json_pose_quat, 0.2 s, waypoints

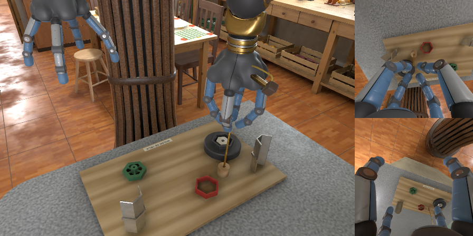R 578 -160 1239, 0 0 -100, 0 100 0, 195, tips 0 -110 179, 109 0 179, 0 109 179, -109 0 179. L 762 229 1138, -1 0 -100, 86 -51 0, 26, tips 0 25 179, 21 0 178, 0 -21 178, -21 0 178. Camera 1278 39 1522, -81 9 -58, 11 99 0
{"right": {"position": [0.578, -0.160, 1.239], "rotation": [0.001, 0.000, -1.000, 0.001], "gripper": 0.195, "thumb": [0.000, -0.110, 0.179], "index": [0.109, 0.000, 0.179], "middle": [0.000, 0.109, 0.179], "ring": [-0.109, 0.000, 0.179]}, "left": {"position": [0.762, 0.229, 1.138], "rotation": [0.001, -0.868, -0.497, 0.003], "gripper": 0.026, "thumb": [0.000, 0.025, 0.179], "index": [0.021, 0.000, 0.178], "middle": [0.000, -0.021, 0.178], "ring": [-0.021, 0.000, 0.178]}}

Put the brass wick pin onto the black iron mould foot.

{"right": {"position": [0.579, -0.159, 1.238]}, "left": {"position": [0.763, 0.228, 1.126], "rotation": [0.000, -0.867, -0.498, 0.002], "gripper": 0.018, "thumb": [0.000, 0.020, 0.177], "index": [0.015, 0.000, 0.176], "middle": [0.000, -0.015, 0.176], "ring": [-0.015, 0.000, 0.176]}}
